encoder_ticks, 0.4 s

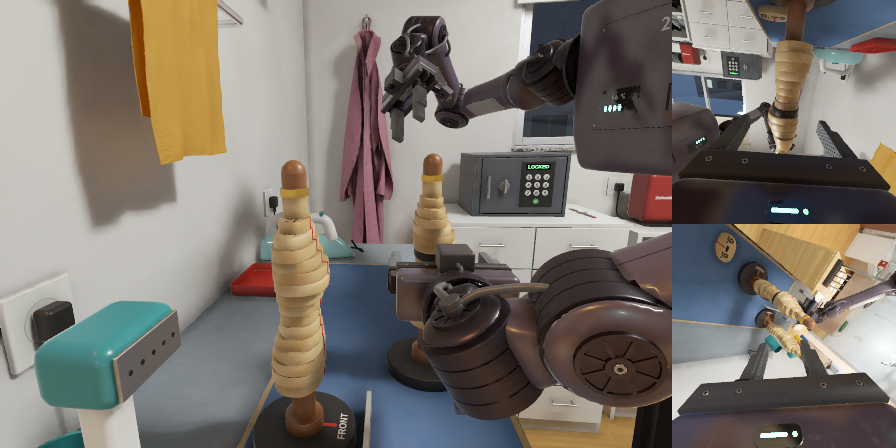R joints 31 79 -2 131 -70 25 134, 447 -180 377, 30 67 -68, -33 74 58, 46. L joints 72 42 -106 77 1 75 59, 500 34 202, -37 -93 0, 93 -37 0, 96. Torso joints 835. Base. Camera 731 435 350, -23 -95 -21, -97 24 -2
2396,2950,2028,3543,1254,2327,3569,46,2866,2520,843,2919,2064,2896,2721,96,835,0,0,2048

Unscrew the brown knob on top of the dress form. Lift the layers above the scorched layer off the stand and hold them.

2565,2932,1821,3568,1311,2311,3558,46,2865,2519,842,2919,2065,2898,2720,96,835,0,0,2048
